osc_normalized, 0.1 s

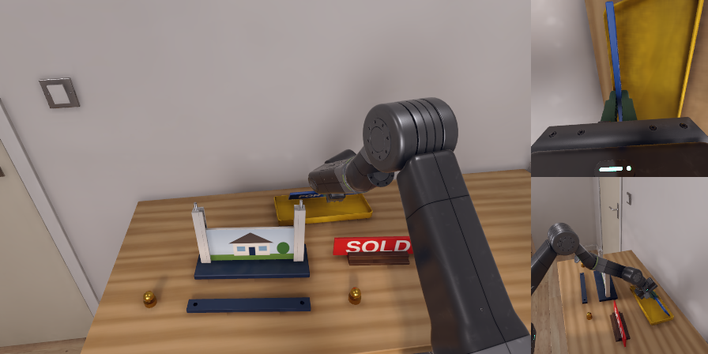R 814 86 62, 62 4 -79, -78 -5 -62, 7. Camera -43 293 682, 84 -1 -54, -3 -100 -3

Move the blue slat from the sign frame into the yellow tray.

[0.001, 0.001, -0.031, 0.000, 0.000, 0.000, 1.00]
